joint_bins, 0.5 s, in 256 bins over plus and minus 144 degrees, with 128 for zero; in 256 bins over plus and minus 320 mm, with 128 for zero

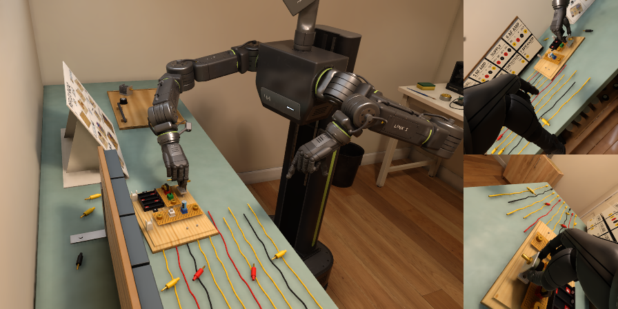R joints 81 14 -89 68 105 -50 -35, 572 70 59, 0 5 -100, 17 98 5, 8, tips 15 25 104, 15 54 105, 5 38 53, -9 36 47, -18 35 43. L joints 127 105 -110 130 92 -71 3, 379 361 181, 0 0 -100, -91 42 0, 60, tips 13 11 103, 13 -88 104, 5 -36 62, -9 -33 56, -18 -33 51. Torso joints 646. Base. Camera 1073 869 679, -57 -66 -48, -78 62 8

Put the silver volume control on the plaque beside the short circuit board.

128 128 128 128 128 128 128 0 128 128 128 128 128 128 128 128 128 128 128 128 128 128 128 128 128 128 128 128 128 128 191 128 128 128 128 128 128 128 128 128 128 128 128 128 128 128 128 128 128 128
